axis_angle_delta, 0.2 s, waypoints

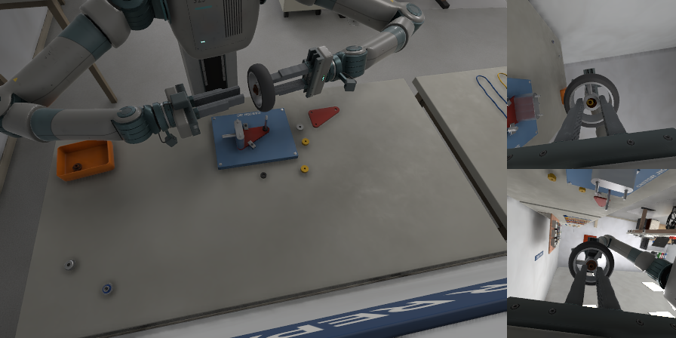R 452 -65 1019, 0 100 0, -100 0 0, 19. L 453 18 1020, 0 -100 0, 0 0 100, 34. Base. Camera 896 -216 1508, -42 20 -88, 38 92 2

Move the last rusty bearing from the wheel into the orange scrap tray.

right position: 0.0 0.8 0.0
left position: 0.0 0.0 0.1; rotation: -1.00 0.04 -0.01 0.5; gripper: 0.0
base: 0.0 0.0 0.0
